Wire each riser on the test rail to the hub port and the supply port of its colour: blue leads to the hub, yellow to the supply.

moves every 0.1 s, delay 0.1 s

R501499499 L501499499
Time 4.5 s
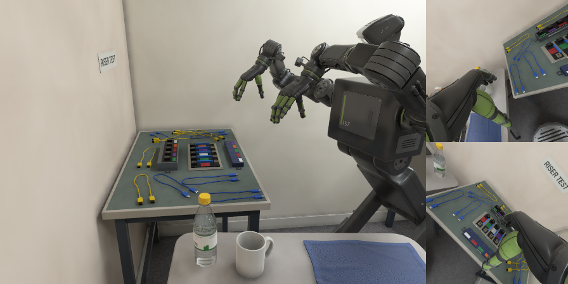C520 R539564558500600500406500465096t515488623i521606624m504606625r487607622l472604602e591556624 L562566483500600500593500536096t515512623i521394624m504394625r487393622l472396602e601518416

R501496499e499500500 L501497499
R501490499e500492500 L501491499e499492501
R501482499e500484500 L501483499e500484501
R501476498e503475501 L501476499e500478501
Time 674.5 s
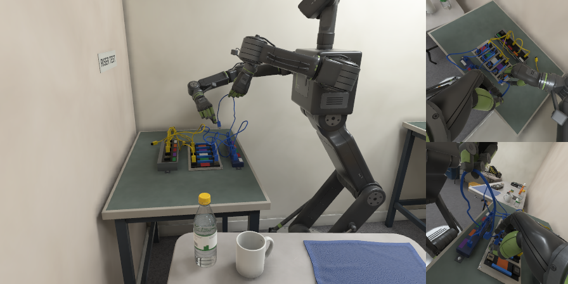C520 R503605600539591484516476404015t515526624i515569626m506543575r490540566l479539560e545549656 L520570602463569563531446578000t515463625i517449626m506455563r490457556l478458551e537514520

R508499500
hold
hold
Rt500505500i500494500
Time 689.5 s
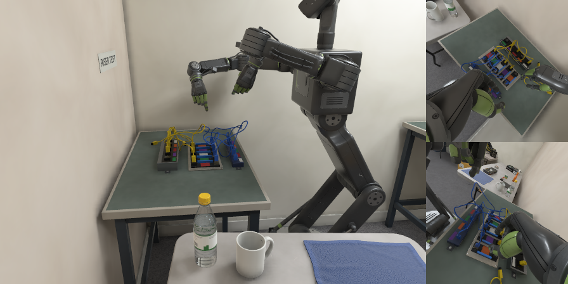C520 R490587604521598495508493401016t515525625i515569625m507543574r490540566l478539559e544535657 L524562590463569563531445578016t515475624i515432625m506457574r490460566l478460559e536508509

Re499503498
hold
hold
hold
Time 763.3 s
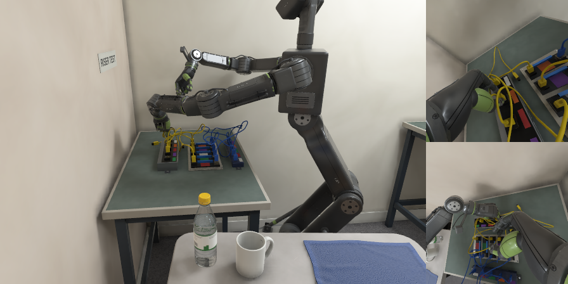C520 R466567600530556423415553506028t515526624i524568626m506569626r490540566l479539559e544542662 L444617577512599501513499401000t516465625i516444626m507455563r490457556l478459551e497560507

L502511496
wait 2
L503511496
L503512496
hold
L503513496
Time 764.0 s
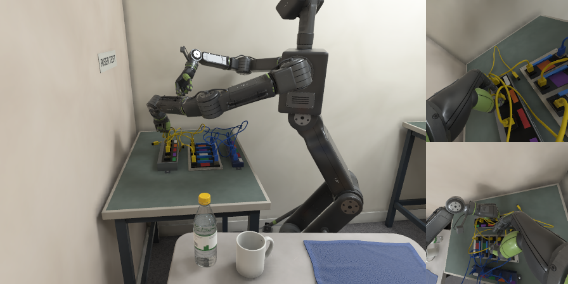C520 R466567600530556423415553506028t515526624i524568626m506569626r490540566l479539559e544542662 L444618577512599501513500401000t516464625i516444626m507455562r490457556l478459551e497560508

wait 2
L502505498
L501498500
L501497500
L502496500
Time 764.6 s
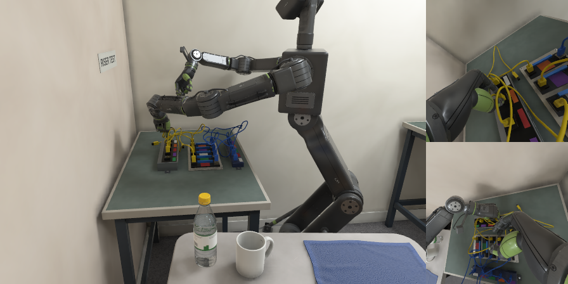C520 R465567600530556423416553506028t515526624i524568626m506569626r490540566l479539559e544542662 L444618577513599500513498401000t516465625i516445626m507455562r490457556l478459551e497560508

hold
hold
hold
hold
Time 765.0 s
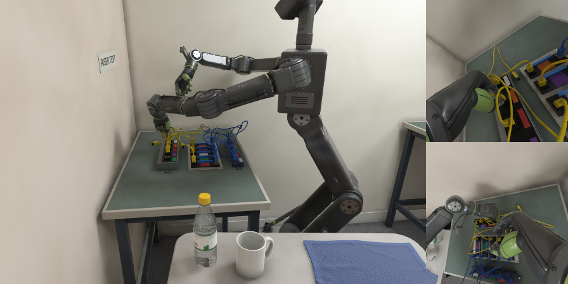C520 R466567600530556423416553506028t515526624i524568626m506569626r490540566l479539559e544542662 L444618577513599500513498401000t515465625i516445626m507455562r490457556l478459551e497560507

L502496500
L502495500
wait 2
L502496500
L502497500t504466484
Lt502475490i504523489m500500502r500501502l501500501
Lt501494497i501503497m500502507r500501504l501501503
Lt500508499i499489499m500501510r500502507l501502507
Lt500510499i498487499r500501505l500501504
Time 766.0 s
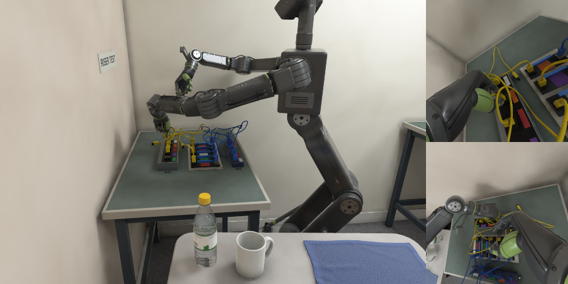C520 R466567600530556423416553506028t515526624i524568626m506569626r490540566l479539559e544542662 L444618577513599500513498401001t515466625i517443625m507456567r490458559l478459553e497560507

Lt499510500i498487500m499499505
L501500499t500505500i499495500m499500502r500500502l500500502
Lt500501500
L501498499i500501500r500500502
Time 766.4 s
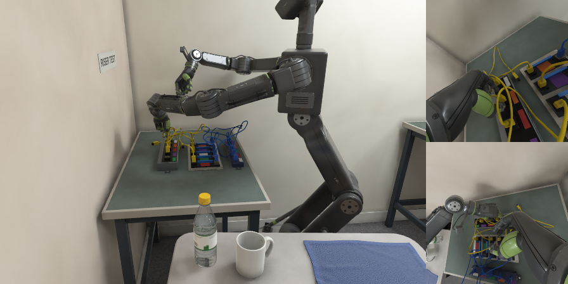C520 R466567600530556423416553506028t515526624i524568626m506569626r490540566l479539559e544542662 L444617577512599500513498401018t515476624i515431625m506456574r490459564l478460558e497559508

L502492499l501500501
L501485499r500501501
L498476499r500501501e496485501
L495469498
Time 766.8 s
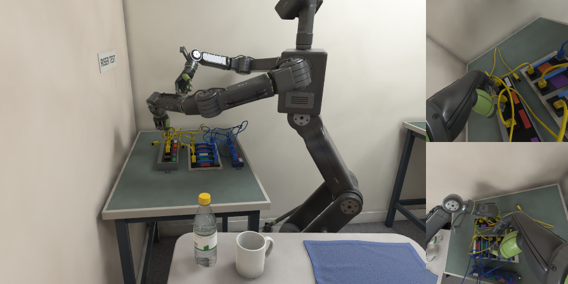C520 R466567600530556423416553506028t515526624i524568626m506569626r490540566l479539559e544542662 L444613577512599500513498401017t515475624i515431625m506456574r490460565l479461559e496556507

L492460497
L491455495
L493451492500497499500
L498452488501494498500
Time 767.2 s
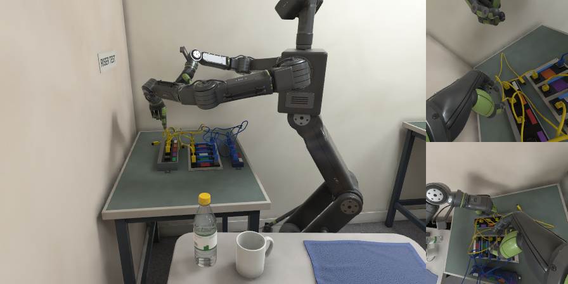C520 R466567600530556423416553506028t515526624i524568626m506569626r490540566l479539559e544542662 L440596576513599500514498401017t515475624i515431625m506456574r490460566l479461559e494547506

L505452487502490497500
L513455488502487495500e501483472
L523462491503485494500e503487467
L532469496503483494500e507491463
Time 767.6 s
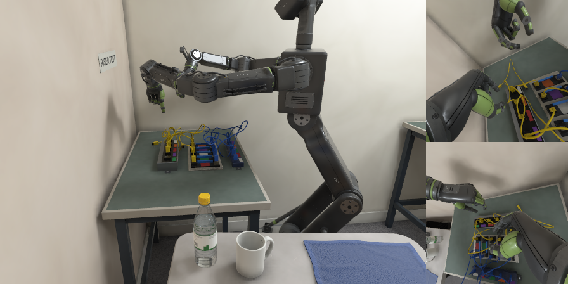C520 R466567600530556423416553506028t515526624i524568626m506569626r490540566l479539559e544542662 L443577571517598505530500405017t515475624i515431625m506456574r490460566l479461559e495540493

L541477501503482494500e508493465
L545484504503482493500
L545490506503483493500
L540494507503484494500
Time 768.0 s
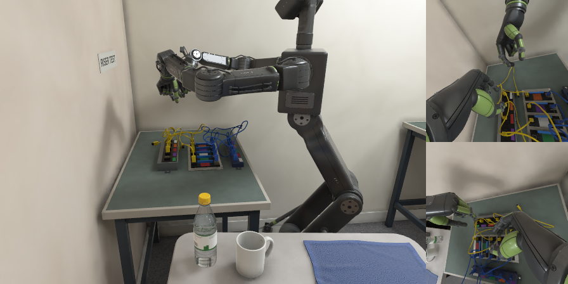C520 R466567600530556423416553506028t515526624i524568626m506569626r490540566l479539559e544542662 L460568572523596515554501416017t515475624i515431625m506456574r490460566l479461559e498538479

L531497507503487495500
L521498506502491496500
L512499503
L505498501500498499500
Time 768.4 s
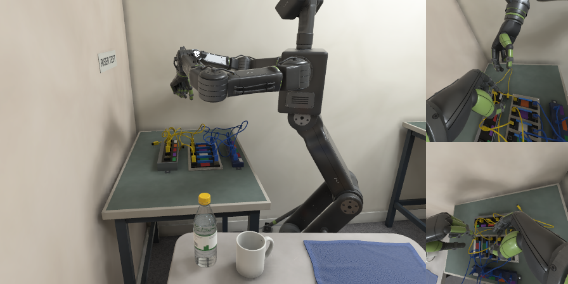C520 R466567600530556423416553506028t515526624i524568626m506569626r490540566l479539559e544542662 L471567575525594523567500426017t515475624i515431625m506456574r490460566l479461559e500537475

hold
L502499501
hold
hold
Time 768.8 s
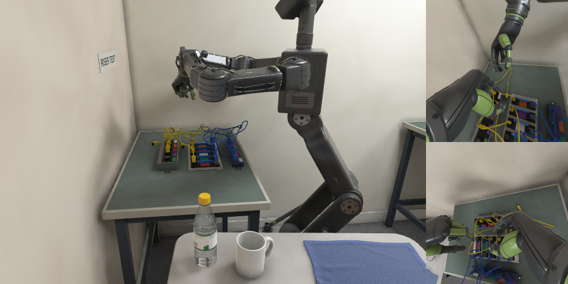C520 R466567600530556423416553506028t515526624i524568626m506569626r490540566l479539559e544542662 L472567575526594523568499427017t515475624i515431625m506456574r490460566l479461559e500537475

hold
hold
L501500500
L501501500
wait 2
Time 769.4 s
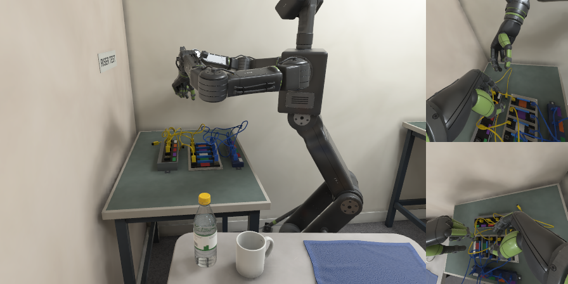C520 R466567600530556423416553506028t515526624i524568626m506569626r490540566l479539559e544542662 L472568575526594523568499426017t515475624i515431625m506456574r490460566l479461559e500538475

L501499500
B501500505
B505499517
B509498534
B513497549
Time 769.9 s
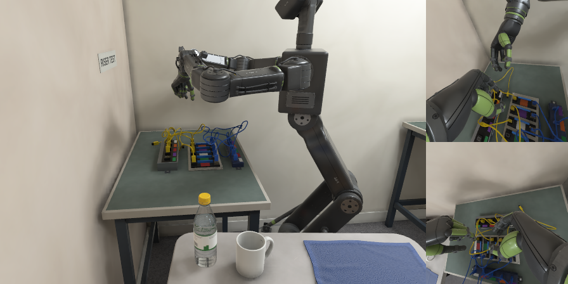C520 R462566594534556425415553502028t515526624i524568626m506569626r490540566l479539559e537542660 L470567570524594524571499430017t515475624i515431625m506456574r490460566l479461559e502538472

B516496559
B519496567
B520496571
B519496571
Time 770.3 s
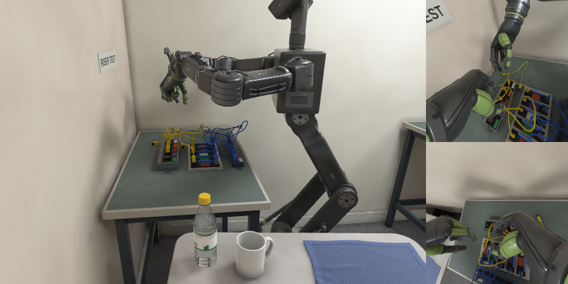C520 R450567571548556433417553485028t515526624i524568626m506569626r490540566l479539559e511542650 L462568549520594528584499445017t515475624i515431625m506456574r490460566l479461559e514538458

B518496567
R503498500 B516496560
L502498500 B513497548
B509498534
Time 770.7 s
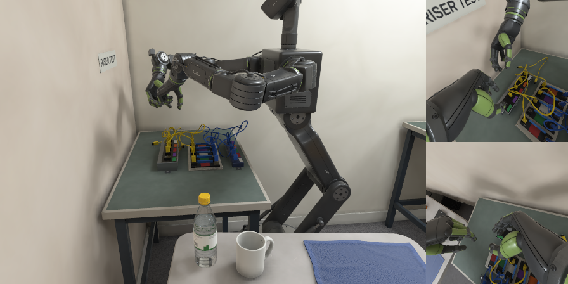C520 R444567547559556442421553471028t515526624i524568626m506569626r490540566l479539559e490542636 L459568527514594531592499461017t515475624i515431625m506456574r490460566l479461559e527538448

B505499519
hold
hold
hold
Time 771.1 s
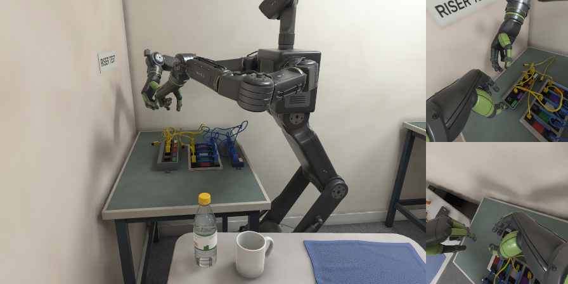C520 R444567543561556444422553468028t515526624i524568626m506569626r490540566l479539559e486542633 L460567523513594532593499464017t515475624i515431625m506456574r490460566l479461559e529538446

hold
hold
hold
hold
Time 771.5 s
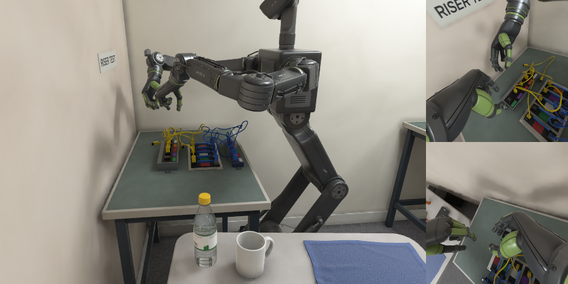C520 R443567543561556444422553468028t515526624i524568626m506569626r490540566l479539559e486542633 L459568523513594532593499464017t515475624i515431625m506456574r490460566l479461559e529538446

hold
hold
hold
R499501506502502500500i500499500m500499500
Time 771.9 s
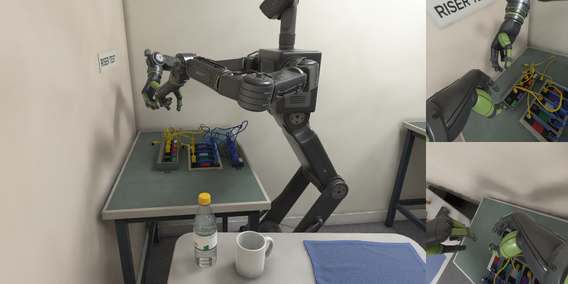C520 R444567543561556444422553468028t515526624i524568626m506569626r490540566l479540559e486542633 L459567523513594532593499464017t515475624i515431625m506456574r490460566l479461559e529538446

R497503512505504501500
R495505518507505502500
R493506523508506502500
R490509530511509502500
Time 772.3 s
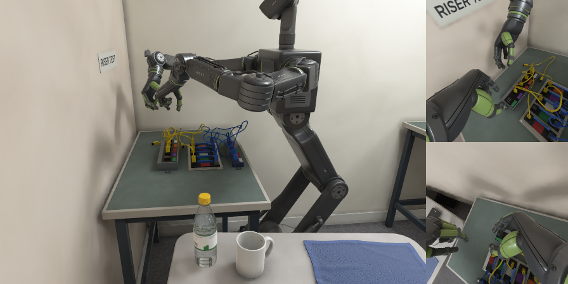C520 R441569550556563446419554479027t515526624i524568626m506568626r490540566l479539559e487540637 L459568523513594532593499464017t515475624i515431625m506456574r490460566l479461559e529538446

R488512536515512503500
R485515544518514504500
R482519552520516504500e504489514
R479525559523518504500e504489512
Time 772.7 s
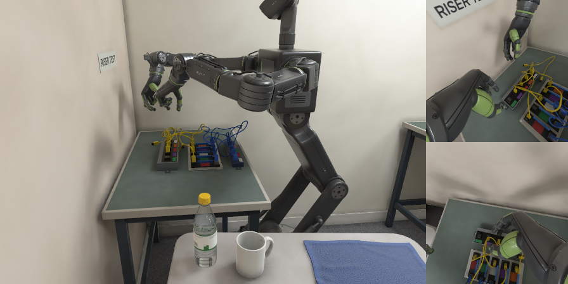C520 R433577569542578453415551510027t515526624i524568626m506568626r490540566l479539559e489536644 L459568523513594532593499464017t515475624i515431625m506456574r490460566l479461559e529538446

R477529562525519505500e503493508
R479535558525519505500e500499501
R482542552525520504500e498504494
R487548540524519504500
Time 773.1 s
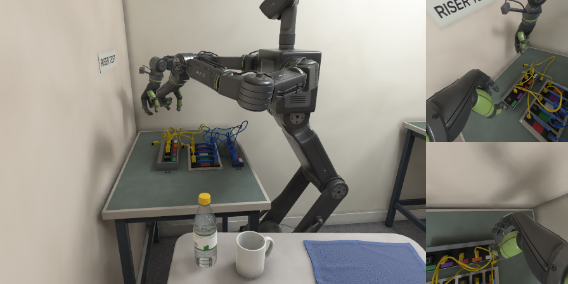C520 R423592595525593475421535550027t515526624i524567626m506568626r490540566l479540559e490535646 L459568524513594532593499464017t515475624i515431625m506456574r490460566l479461559e529538446

R493550528523517504500
R498550517520515504500
R500546510517513504500
R502539505513510503500
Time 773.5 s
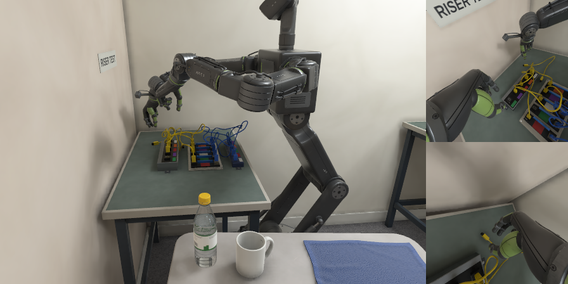C520 R420613605516599499433512574027t515526624i524567626m506568626r490540566l479540559e487543636 L459567523513594532593499464017t515475624i515431625m506456574r490460566l479461559e529538446

R503530502510508502500
R502523502508506501500
R502516501505504501500
R502508501503502501500
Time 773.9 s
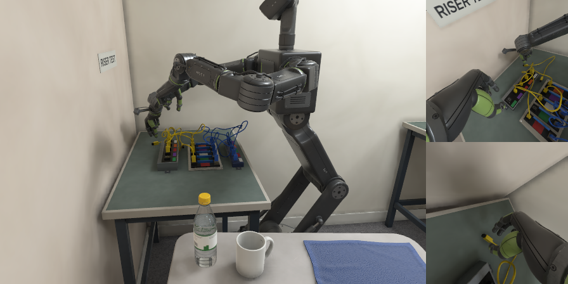C520 R420624606514599509440501580027t515526624i524567626m506568626r490540566l479540559e486550628 L459567523513594532593499464017t515475624i515431625m506456574r490460566l479461559e529538446

R502503501
hold
R501499500500500500500
hold
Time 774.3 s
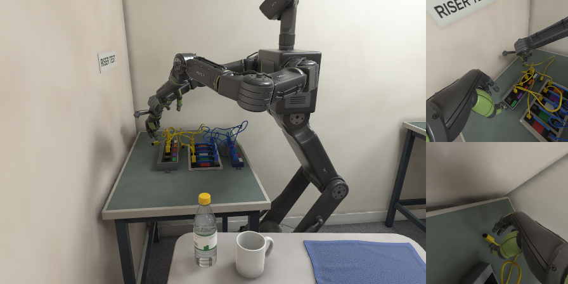C520 R420625606514599510441500581027t515526624i524567626m506568626r490540566l479540559e486551627 L459567523513594532593499464017t515475624i515431625m506456574r490460566l479461559e529538446

hold
R501505505501500499500t500501500e500501494
R500512509502500499500
R500516507
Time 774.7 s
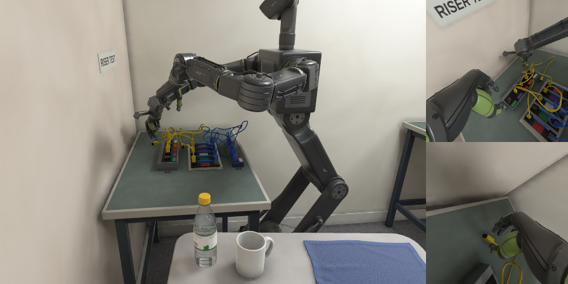C520 R420627608515598512441499581026t515526624i524567626m506568626r490540566l479540559e486551626 L459567523513594532593499464017t515475624i515431625m506456574r490460566l479461559e529538446

R501517502
R502513500500500500500
R502507500
R501503501
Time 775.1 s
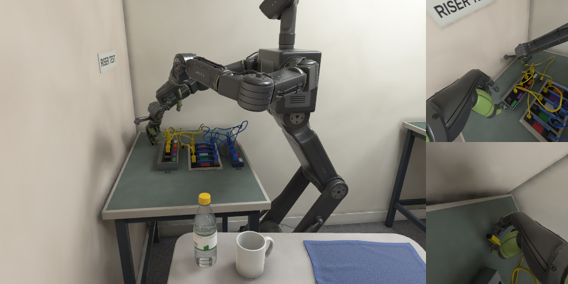C520 R420633609515598512441499581026t515526624i524567626m506568626r490540566l479540559e487555623 L459568523513594532593499464017t515475624i515431625m506456574r490460566l479461559e529538446

hold
hold
Rt500504500i500495500m500494500
R502499500
Rt500504500i500494500m500494500
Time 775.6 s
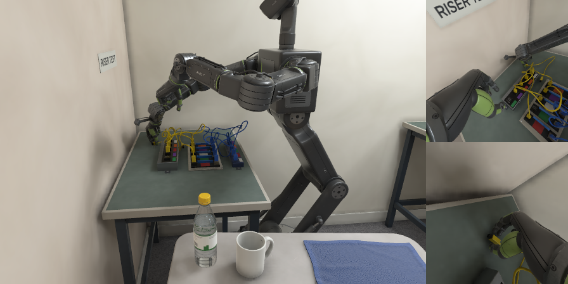C520 R420634609515598512441499581021t515528624i524565626m506565626r490540566l479540559e487555623 L459567523513594532593499464017t515475624i515431625m506456574r490460566l479461559e529538446

Rt500504500i500494500m500494500
Rt500504500i500494500m500494500
Rt500504500i500494500m500494500
Rt499500500i500494500m500494500
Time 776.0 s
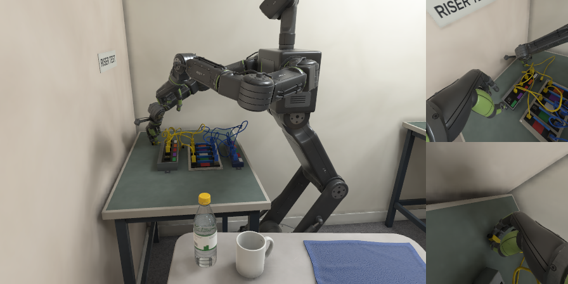C520 R420634609515598512441499581010t516533624i524558626m506557626r490540566l479540559e487555623 L459567523513594532593499464017t515475624i515431625m506456574r490460566l479461559e529538446

Rt500504499i499498499m500498499
Rt501511497i499496498m500496497r500500498l500500499
Rt502518494i499495497m500495496r500500497l500500497
Ri499494497m500494496r500500497
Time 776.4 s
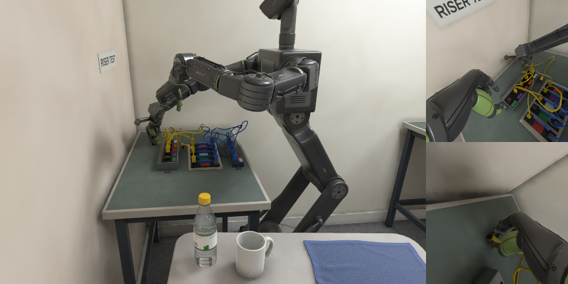C520 R420634609515598512441499581008t515533624i524556626m506556626r490540565l479540558e487555623 L459568523513594532593499464017t515475624i515431625m506456574r490460566l479461559e529538446

Rt501517494i498492497m499492496r500500497l501500498
Rt501515495m499491496r500500497l501501498
Rr500500497l501501498
R501499501r500500497l500500498
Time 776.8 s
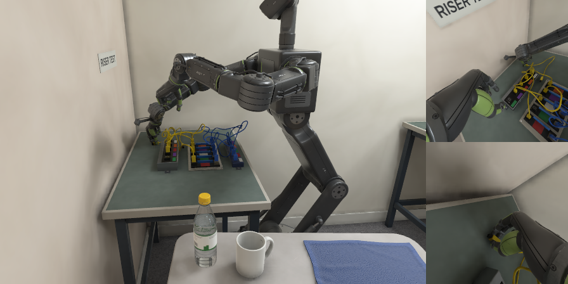C520 R420634609515598512441499581007t515534624i523557625m506556625r490540561l479540555e487555623 L459567523513594532593499464017t515475624i515431625m506456574r490460566l479461559e529538446

Rr500500497l500500498
R501497500
R502492500500500502500r500501498l500501498
R503480501501500505500
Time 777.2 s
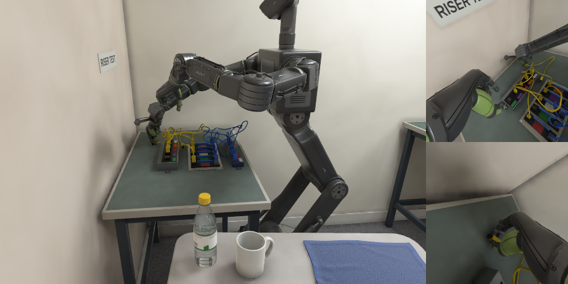C520 R420633608514598512441499581007t515534624i523556625m506556625r491540558l479541552e487555624 L459568523513594532593499464017t515475624i515431625m506456574r490460566l479461559e529538446

R505468501501501507500
R507457500501501509500t501516495r499501499l500501499e498474521
R508450500502501511500
R509447499502500511500
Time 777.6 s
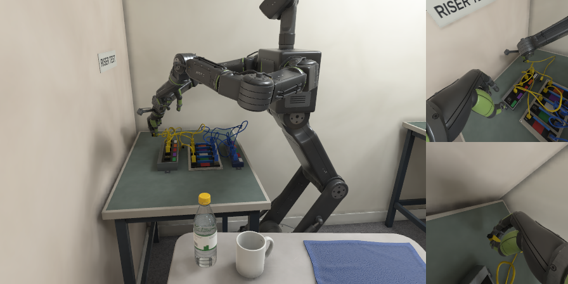C520 R422616608501599514442489581007t515534624i523556625m506556625r490542556l478542551e487544634 L459567523513594532593499464017t515475624i515431625m506456574r490460566l479461559e529538446

R511446498503500510500r500502499
R513445497504499508500e502472512
R514446495504498506500e502471507
R515447494505498504500
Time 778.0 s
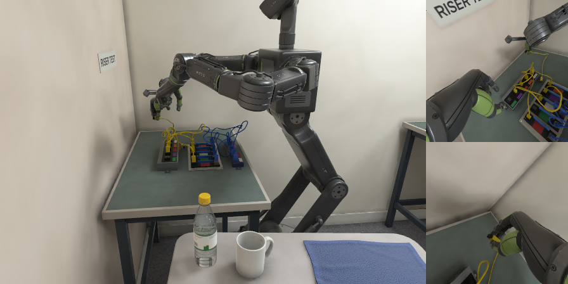C520 R426593607487598518443478579007t515534624i523556625m506556625r490543556l478542551e488532641 L459567523513594532593499464017t515475624i515431625m506456574r490460566l479461559e529538446

R517448493506497503500
R517448492506497501500e503464496
R517450492507497499500e505451489
R516450492507497498500e509446486
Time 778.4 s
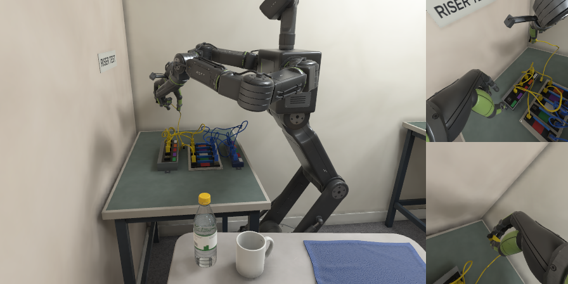C520 R433571604484595526441469575007t515534624i523556625m506556625r490543556l478542551e490517640 L459567524513594532593499464017t515475624i515431625m506456574r490460566l479461559e529538446

R516452492506496497500e513448485
R513455494505497497500e515454485
R511459496504498497500e513465487
R508465497503499496500e511474490
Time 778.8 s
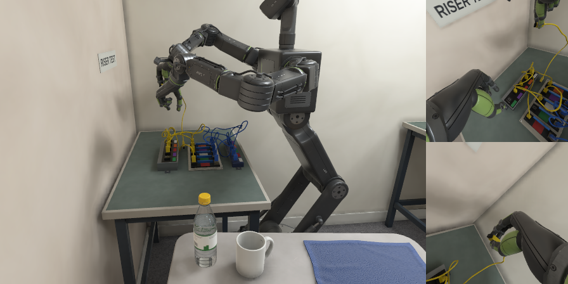C520 R438552602486593533437466570007t515534624i523556625m506556625r490543556l478542551e496497635 L460567523513594532593499464017t515475624i515431625m506456574r490460566l479461559e529538446

R506469497503499497500e511477489 L500499502
R504473498502499498500e510481491 L500500505
R504475498502499498500 L500499510
R504476499502499498500 L499499517
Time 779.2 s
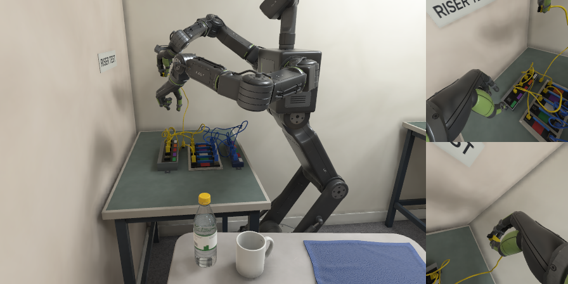C520 R440540601490593536435466568007t515534624i523556625m506556625r490543556l478542551e500489632 L459568525513594532593499464017t515475624i515431625m506456574r490460566l479461559e528538447

R504475499501498499500 L497500525
R504473500501498499500e510488497 L496500533
R504470499501498500500e515481493 L496499538
R505465498501496501500e516480495 L495499542
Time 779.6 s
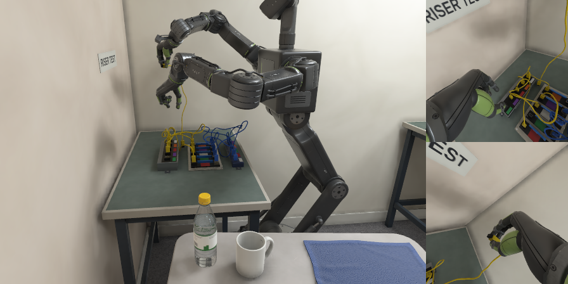C520 R441529600490592538432466565007t515534624i523556625m506556625r490543556l478542551e505483630 L457568538513594532593499464017t515475624i515431625m506456574r490460566l479461559e520537455

R506458497500495502500e515483499 L494499544
R507453497499493503500e517485503 L494501547
R508449497499491505500e519485506 L494501548
R509447497499490507500e520486509 L495500548
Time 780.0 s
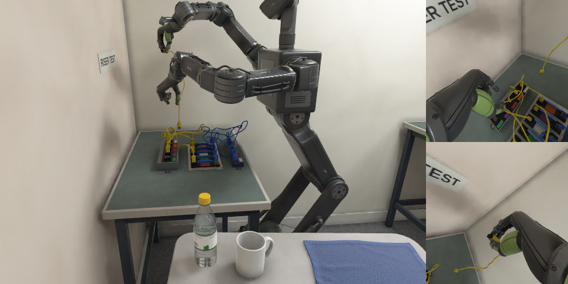C520 R444509598482592536428463558007t515534624i523556625m506556625r490543556l478542551e513475632 L454569558513594532593499464017t515475624i515431625m506456574r490460566l479461559e510536469

R510446497498489509500e520487511 L495499546
R510449497498488510500e519490513 L495500542
R511453497498488510500e517492514 L495500539
R509462498498490508500e510497513 L496500533
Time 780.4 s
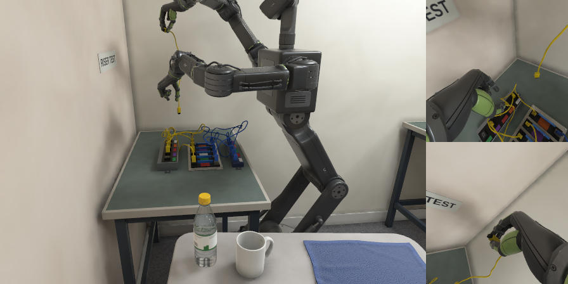C520 R447488597465589529424455547007t515534624i523556625m506556625r490543556l478542551e521471637 L451569577513594532593499464017t515475624i515431625m506456574r490460566l479461559e504535485

R507470499498492507500 L497499527
R505480499499495505500 L498499518
R504487498500497503500 L499499510
R503493497500498501500 L500499504
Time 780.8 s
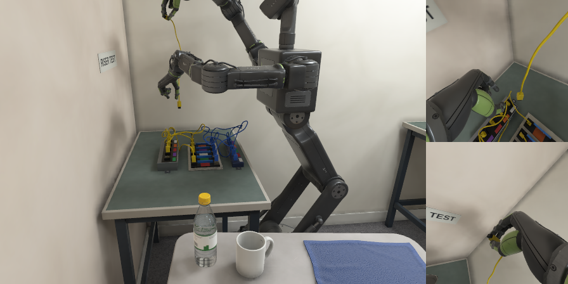C520 R448479597456587524424450541007t515534624i523556625m506556625r490543556l478542551e524470641 L449569586513594531593499464017t515475624i515431625m506456574r490460566l479461559e502534494

hold
R502498499
hold
hold
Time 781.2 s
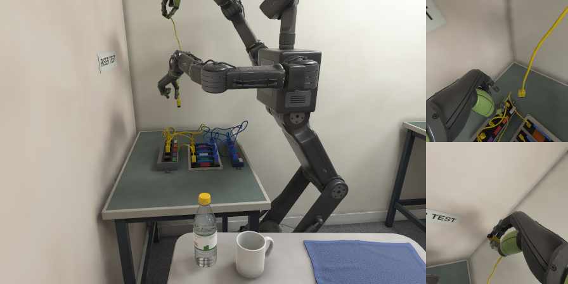C520 R448478597456587523423450540007t515534624i523556625m506556625r490543556l478542551e524470641 L449569586513594532593499464017t515475624i515431625m506456574r490460566l479461559e502534494

hold
hold
hold
R502499497
